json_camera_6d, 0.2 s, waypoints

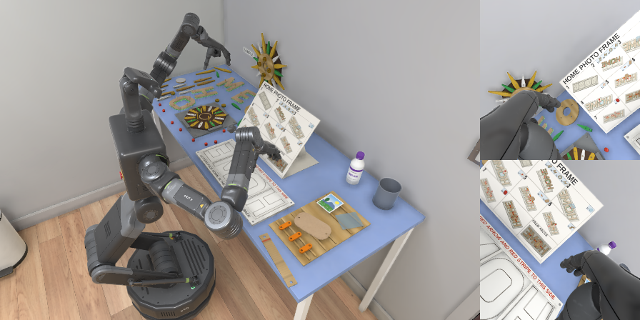R 89 11 1282, 0 75 66, 70 -47 54, 96, tips 15 -12 123, 21 106 124, 4 106 125, -13 107 122, -28 104 102. L -108 -447 1499, 0 75 66, -90 28 -32, 96, tips 15 12 123, 23 -106 124, 6 -106 125, -10 -40 67, -22 -39 62. Base. Camera 1068, 0 -75 -66
{"right": {"position": [0.089, 0.011, 1.282], "rotation": [-0.712, -0.465, 0.525, 0.702, -0.468, 0.538], "gripper": 0.096, "thumb": [0.015, -0.012, 0.123], "index": [0.021, 0.106, 0.124], "middle": [0.004, 0.106, 0.125], "ring": [-0.013, 0.107, 0.122], "little": [-0.028, 0.104, 0.102]}, "left": {"position": [-0.108, -0.447, 1.499], "rotation": [0.430, 0.596, -0.678, -0.903, 0.283, -0.324], "gripper": 0.096, "thumb": [0.015, 0.012, 0.123], "index": [0.023, -0.106, 0.124], "middle": [0.006, -0.106, 0.125], "ring": [-0.010, -0.040, 0.067], "little": [-0.022, -0.039, 0.062]}, "base": [0.000, 0.000, 0.000]}

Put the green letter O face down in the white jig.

{"right": {"position": [0.089, 0.011, 1.282], "rotation": [-0.712, -0.466, 0.525, 0.702, -0.468, 0.537], "gripper": 0.096, "thumb": [0.015, -0.012, 0.123], "index": [0.021, 0.106, 0.124], "middle": [0.004, 0.106, 0.125], "ring": [-0.013, 0.107, 0.122], "little": [-0.028, 0.104, 0.102]}, "left": {"position": [-0.112, -0.446, 1.507], "rotation": [0.454, 0.589, -0.669, -0.891, 0.298, -0.342], "gripper": 0.091, "thumb": [0.015, 0.005, 0.124], "index": [0.023, -0.096, 0.125], "middle": [0.006, -0.099, 0.125], "ring": [-0.010, -0.040, 0.066], "little": [-0.021, -0.039, 0.061]}, "base": [0.000, 0.000, 0.000]}
